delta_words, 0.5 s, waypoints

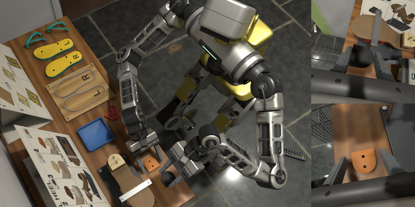R 49 1384 505, 38 73 -57, -83 0 -56, 70. L 98 1224 401, -55 74 -37, -56 0 83, 47. Camera 1405, 4 88 48, 100 -5 0

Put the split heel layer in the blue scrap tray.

R left 42 up 119 away 22 tipaway 0 L right 0 tipaway 0 close 10
